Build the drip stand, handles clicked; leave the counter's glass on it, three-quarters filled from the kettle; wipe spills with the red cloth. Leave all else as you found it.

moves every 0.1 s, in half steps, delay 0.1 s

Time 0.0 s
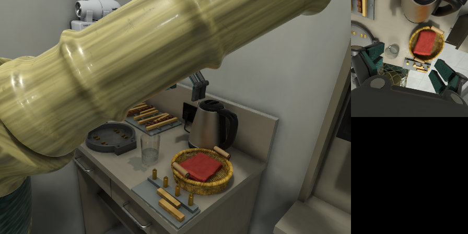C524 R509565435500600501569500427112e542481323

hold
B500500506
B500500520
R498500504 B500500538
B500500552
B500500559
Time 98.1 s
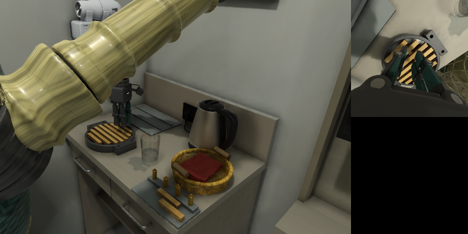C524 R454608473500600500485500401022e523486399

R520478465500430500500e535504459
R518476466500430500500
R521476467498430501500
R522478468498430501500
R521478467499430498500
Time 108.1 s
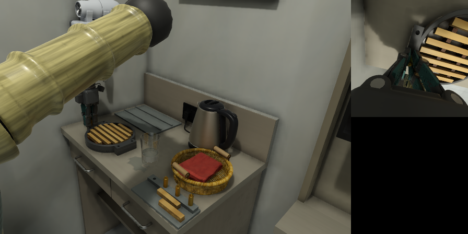C524 R417618488500600500569500427007e484511401

hold
hold
hold
R502498499
R500488500
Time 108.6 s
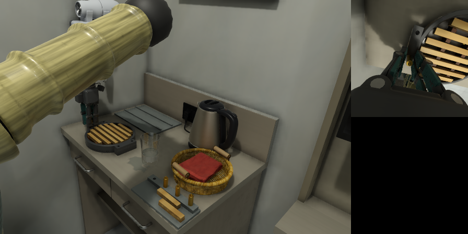C524 R417617488500600500569500427022e484510401

R500474500
R502456499
R505446494
R517460479
R533480463
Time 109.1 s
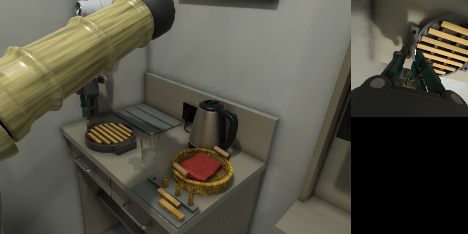C524 R419607486500600501569500427022e486505397

R556492440
R572494422e568470432
R580488412
R582482408
R583482409498498501500
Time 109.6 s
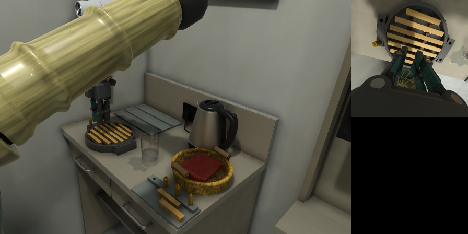C524 R438604465500600501569501427022e505497378

R583480409e566474404
R584480407
R584480407
R587484407
R585488408497498499500
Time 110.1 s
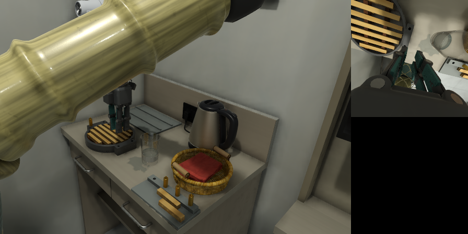C524 R461599440499600501569501428022e522491349

R584494407
R586498405
R587506407e535502384
R583512409
R578520413
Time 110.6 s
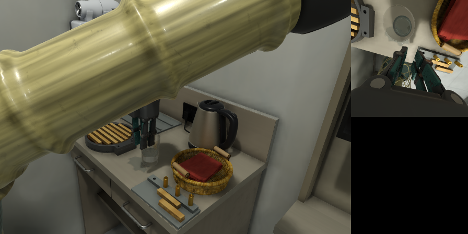C524 R484599414499600501570501429022e534492317

R576528417
R561530434
R542526455499498498500
R519524478
R507524493
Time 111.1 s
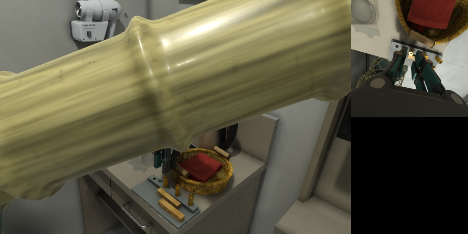C524 R498606399500600501571501429022e538498298

R502516499
hold
hold
hold
R499512503
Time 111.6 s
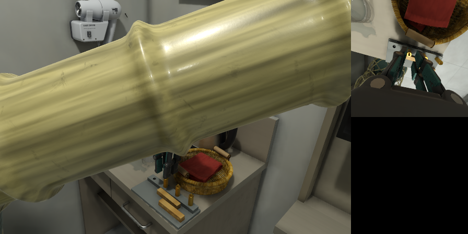C524 R498608399500600501571500429022e539499298

R501526502
R500540500
R499546498
R498542501
R498530501
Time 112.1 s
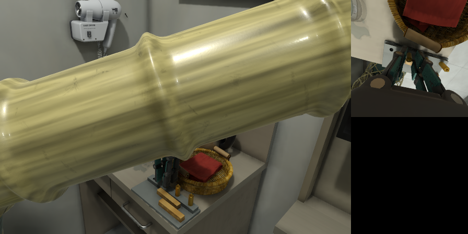C524 R498618399500600500571500429022e540504302

R499516498
R499504498500500500478
hold
hold
hold
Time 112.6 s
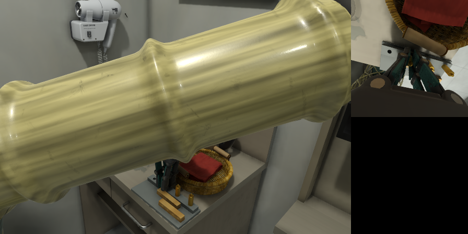C524 R498621399500600500571500429008e541505303

R498496501
R498486501
R501470502
R500444500
R498422501
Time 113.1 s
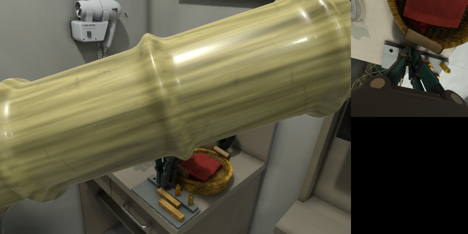C524 R498614399500600501571500429008e539501300

R492420513
R484432526
R468448556
R450460583
R436472602500502500500
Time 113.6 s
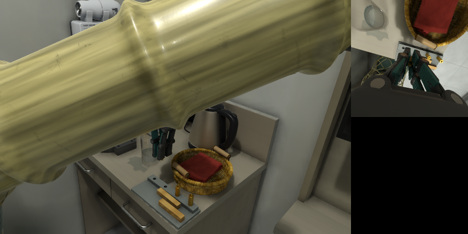C524 R491596410500600500571500429008e535492309

R432484607
R432492609
R431498612
R430502613
R430504613
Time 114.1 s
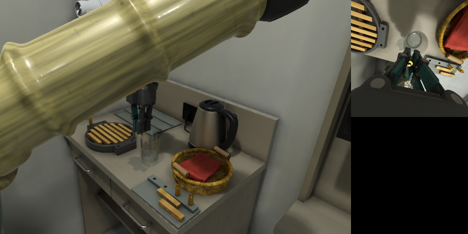C524 R473594440500600499570500428008e524490343

R432516609
R435530607502502499500
R435540607
R434544606e441542605
R436546604e437544599
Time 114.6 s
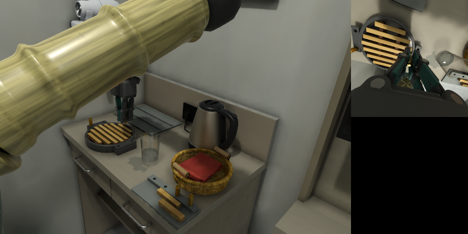C524 R454602470500600499569499428008e509499374

R437544603e432546595
R437538606503502501500e428550590
R438526605e425546582
R447512589
R458504570
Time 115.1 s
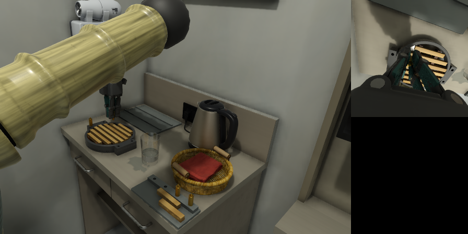C524 R437610497500600499569499427008e489512398

R476508543
R491514518
R501510504
hold
hold
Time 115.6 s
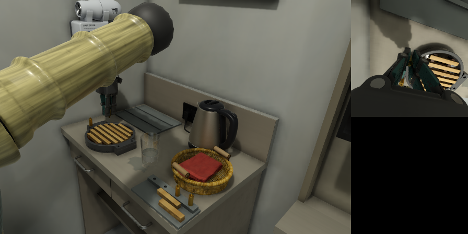C524 R433612503500600500569500427008e485516402

hold
hold
hold
hold
hold
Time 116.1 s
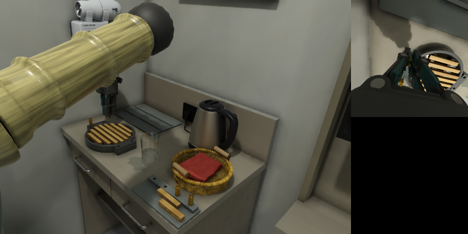C524 R433612503500600500569500427008e485516402

hold
R493500493
R484502484
R477506477
R474510476
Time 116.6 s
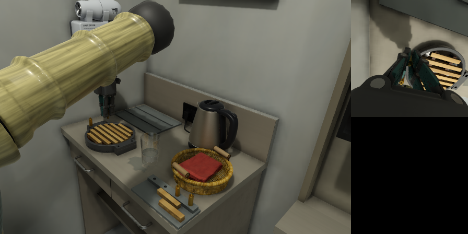C524 R430613500500600500569500427008e485514402

R482518484
R494522495
R499522498
R500518500
R500510500
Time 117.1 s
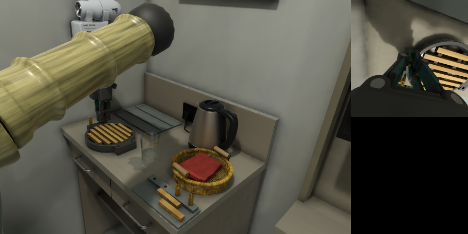C524 R428618498500600500569500427008e485516402

hold
hold
R502500499
R502496499
hold
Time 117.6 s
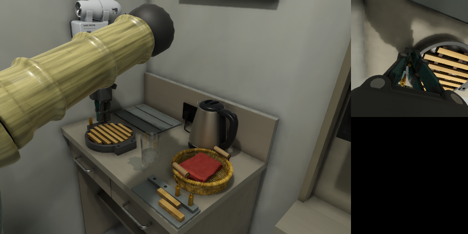C524 R428618498500600500569500427008e485516402

hold
R500498500
hold
hold
hold
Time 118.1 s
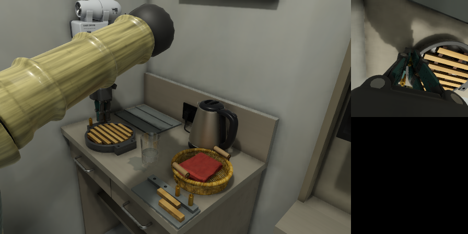C524 R428618498500600500569500427008e485516402

R500500500
hold
hold
hold
R500500500500500500514
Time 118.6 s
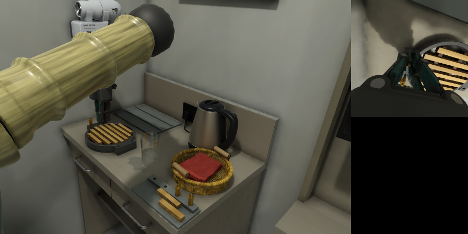C524 R428618498500600500569500427008e485516402

hold
hold
hold
R500496500
R500484500
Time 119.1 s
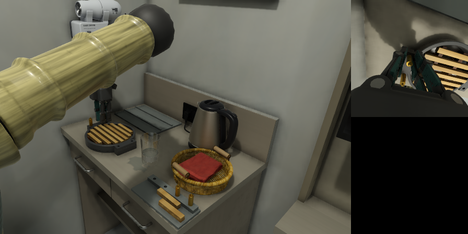C524 R428618498500600500569500427022e485516402

R502468499
R502452496
R504446492
R516462477
R532482459
